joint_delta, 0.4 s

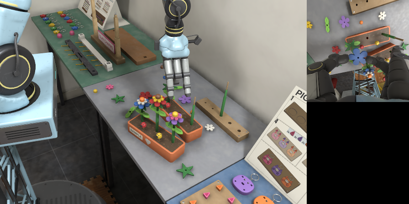R joints -40 27 -32 123 25 36 81, 576 118 187, 0 0 -100, -2 -100 0, 44, tips 0 -36 158, 30 106 172, 0 31 160, -30 101 173. Torso joints 497. Camera 276 -736 794, 21 75 -63, 97 -25 2

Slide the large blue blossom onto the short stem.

R503505509499510493497485t500502499i500505496m500496498r500500500
